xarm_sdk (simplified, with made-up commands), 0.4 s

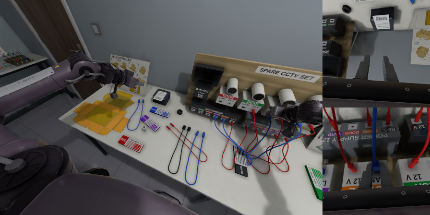R 703 -352 210, 65 0 -76, 0 100 0, 14. L 551 353 315, 76 -21 -62, 26 97 0, 25. Base. Head 24 46. Camera 123 33 659, 63 28 -72, 41 -91 0
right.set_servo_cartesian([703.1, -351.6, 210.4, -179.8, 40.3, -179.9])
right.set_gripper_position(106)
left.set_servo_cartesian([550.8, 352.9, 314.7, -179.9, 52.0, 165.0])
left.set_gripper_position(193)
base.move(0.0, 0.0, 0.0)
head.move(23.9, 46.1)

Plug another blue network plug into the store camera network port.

right.set_servo_cartesian([715.9, -351.4, 213.6, -179.7, 42.5, -180.2])
right.set_gripper_position(0)
left.set_servo_cartesian([553.1, 352.8, 313.5, -179.8, 51.9, 165.1])
base.move(0.1, 0.0, 0.0)
